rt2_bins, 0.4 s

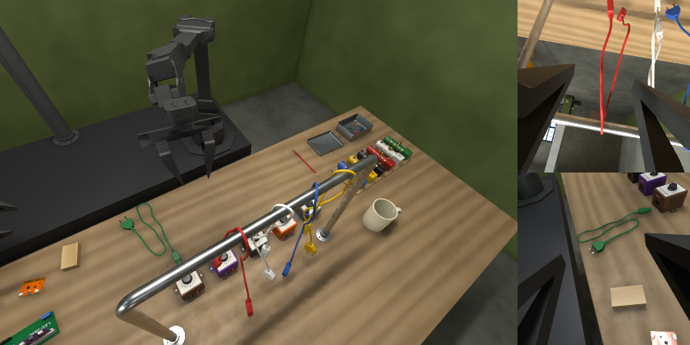R 246 -118 216, 20 88 -43, 98 -18 9, 66. L 464 260 377, 67 -12 -74, 17 99 0, 48. Camera 763 170 782, -47 40 -79, 56 82 8

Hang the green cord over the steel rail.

0 128 128 128 128 128 128 0 89 102 69 128 147 150 70
